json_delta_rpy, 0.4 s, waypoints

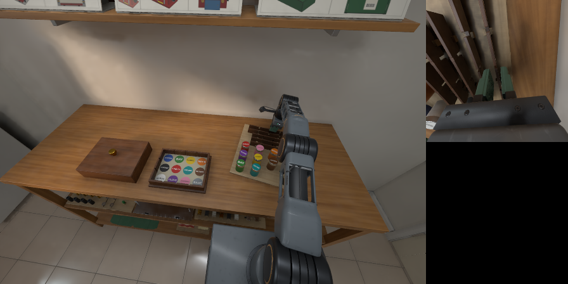R 720 -84 939, 12 6 -99, 97 -20 11, 17. Base. Camera 18 176 1569, 66 8 -75, 13 -99 0

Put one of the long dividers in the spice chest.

{"arm": {"position": {"x": 1.5, "y": 0.2, "z": -22.4}, "rotation": {"roll": 0.0, "pitch": -0.1, "yaw": 0.0}}}
